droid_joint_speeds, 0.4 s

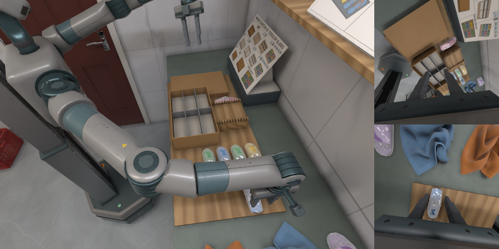R joints 78 79 -82 50 -89 85 -91, 462 -847 929, 0 1 -100, -88 47 1, 51. L joints 105 -8 -86 36 -61 93 -95, 695 -164 1189, -14 -37 -92, 61 -77 21, 48. Torso joints 723. Base. Camera 169 -900 1631, 33 56 -76, 81 -58 -8

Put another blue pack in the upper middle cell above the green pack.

[-0.09, -0.02, -0.01, -0.05, 0.05, -0.09, -0.03, 0.60, 0.00, 0.00, 0.00, 0.00, 0.00, 0.00, 0.00, 0.63, 0.000, 0.000, 0.000, 0.000]
